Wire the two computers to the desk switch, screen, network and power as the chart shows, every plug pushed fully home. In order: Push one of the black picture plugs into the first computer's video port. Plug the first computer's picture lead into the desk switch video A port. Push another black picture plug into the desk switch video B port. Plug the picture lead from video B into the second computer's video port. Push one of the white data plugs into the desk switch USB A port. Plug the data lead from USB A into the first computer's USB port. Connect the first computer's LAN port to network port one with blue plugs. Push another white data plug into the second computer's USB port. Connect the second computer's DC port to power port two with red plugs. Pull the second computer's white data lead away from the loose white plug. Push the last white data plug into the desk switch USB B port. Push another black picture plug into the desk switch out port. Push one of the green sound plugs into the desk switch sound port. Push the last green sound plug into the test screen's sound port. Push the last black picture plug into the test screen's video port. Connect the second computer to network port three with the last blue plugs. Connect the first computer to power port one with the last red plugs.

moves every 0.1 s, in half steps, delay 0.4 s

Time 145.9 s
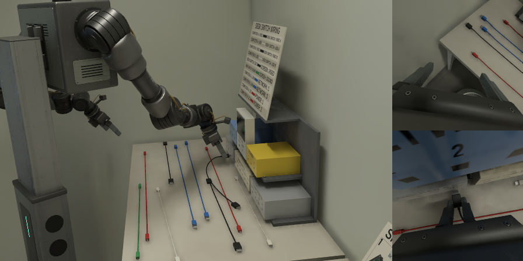C517 R524663683542590505512500401018e471594612 L399642721548579538562500422110e296587694

R503500501
R506502501
R510500500
R514500503
R518498502
R521500502
R527500503
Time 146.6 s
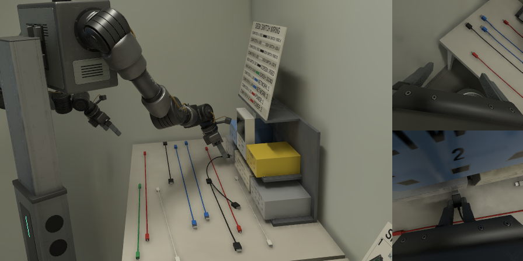C517 R525664683542591505512500401018e472594612 L399642721548579538562500422110e296587694

R529500504502500499500
R529500504
R521500502
R516500501
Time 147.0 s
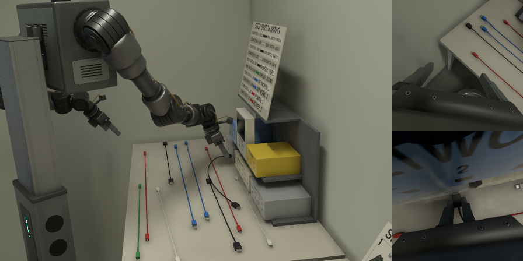C517 R527663683541591504512499401018e472592614 L399642721548579538562500422110e296587694

R510500500
R507500500
hold
hold
